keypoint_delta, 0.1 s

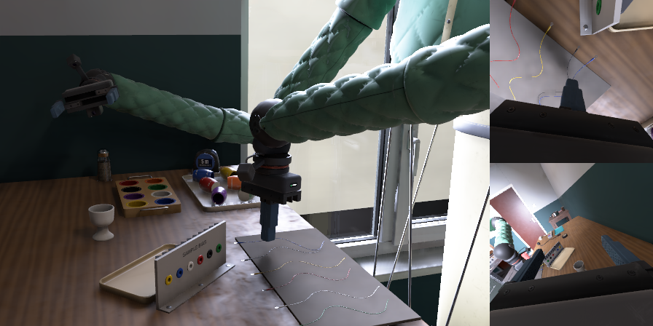R -347 187 1171, 10 7 -99, -97 23 -8, 110. L 46 392 958, -4 100 -5, -67 1 75, 0. Camera 431, 0 26 97, 100 -1 0

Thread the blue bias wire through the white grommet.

R500500500500500500500500500 L510495461494499496495498486
